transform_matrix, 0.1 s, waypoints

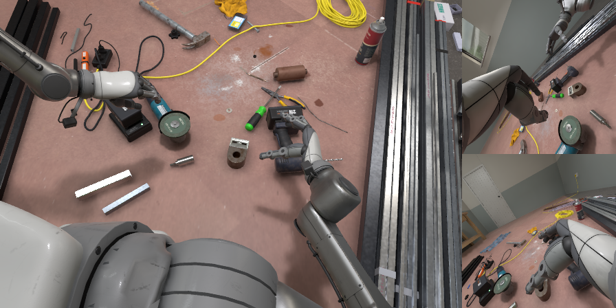R 524 -348 271, 45 77 -45, 89 -44 13, 104, tips 9 -10 133, 25 112 135, 7 113 135, -11 113 131. L 585 -13 286, 36 -30 -88, -16 91 -38, 23, tips 14 -23 134, 16 -79 135, 7 -47 81, -11 -44 71. Camera 47 -251 941, 52 1 -85, 7 -100 3
right matrix: 0.100 0.888 0.450 0.524 0.458 -0.442 0.771 -0.348 0.883 0.129 -0.451 0.271; gripper: 0.104; thumb: 0.009 -0.010 0.133; index: 0.025 0.112 0.135; middle: 0.007 0.113 0.135; ring: -0.011 0.113 0.131
left matrix: -0.920 -0.156 0.361 0.585 -0.274 0.912 -0.304 -0.013 -0.282 -0.379 -0.882 0.286; gripper: 0.023; thumb: 0.014 -0.023 0.134; index: 0.016 -0.079 0.135; middle: 0.007 -0.047 0.081; ring: -0.011 -0.044 0.071

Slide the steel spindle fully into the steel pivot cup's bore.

right matrix: 0.091 0.922 0.377 0.552 0.536 -0.365 0.762 -0.326 0.840 0.133 -0.527 0.261
left matrix: -0.903 0.159 0.399 0.576 0.015 0.940 -0.342 -0.023 -0.429 -0.303 -0.851 0.266; gripper: 0.024; thumb: 0.014 -0.024 0.134
